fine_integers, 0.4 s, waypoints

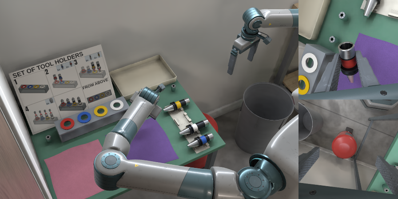R 526 -284 209, 0 0 -100, 0 100 0, 128. L 652 186 112, 38 -24 -89, -90 -31 -30, 34. Base. Camera -102 800 1366, 49 -42 -77, -64 -77 1
52645,-28366,20857,-4,-31391,-21,12800,65202,18603,11213,-24110,18151,-7103,3376,0,0,0

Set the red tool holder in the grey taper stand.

52627,-28352,20860,-5,-31392,-23,12800,71045,30905,13903,-26115,12961,-12980,2375,3,-1,2
